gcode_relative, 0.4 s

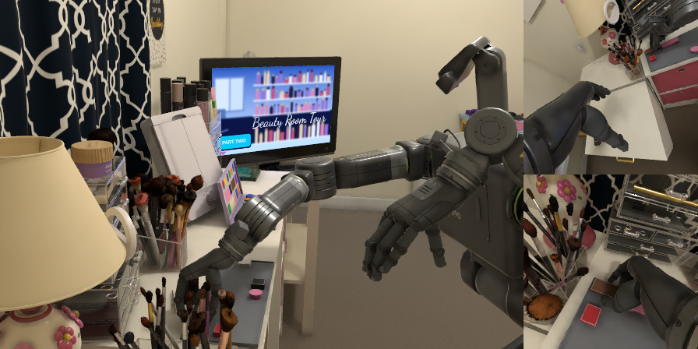R 733 67 27, 13 39 -91, 94 -34 -1, 15, tips 15 26 124, 16 67 125, 7 43 73, -10 40 66, -21 39 59. L 444 308 227, 0 0 -100, -100 0 0, 96, tips 15 12 123, 21 -106 124, 4 -106 125, -13 -107 122, -28 -104 102. Camera 837 957 568, -24 -93 -28, -97 24 3

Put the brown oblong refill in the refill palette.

T1 G91 G1 X-21.4 Y-49.7 Z33.1 A0.0 B0.0 C0.0 S0.0
T1 M100 (thumb) 0.1 2.9 -0.7
T1 M100 (index) 0.1 -1.6 -0.6
T1 M100 (middle) 0.0 0.1 -3.7
T1 M100 (ring) 0.1 0.0 -2.8
T1 M100 (little) 0.2 0.7 -2.6
